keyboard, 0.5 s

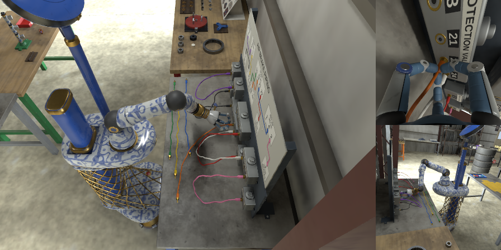R 211 1231 897, 88 43 -21, 21 -74 -64, 8, tips 0 -10 134, 11 6 131, -12 5 134. Base. Camera 1305, -2 81 59, 100 3 0

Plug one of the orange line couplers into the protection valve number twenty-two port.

> z16 thumb 0 -24 8 index 18 11 9 middle -24 14 11
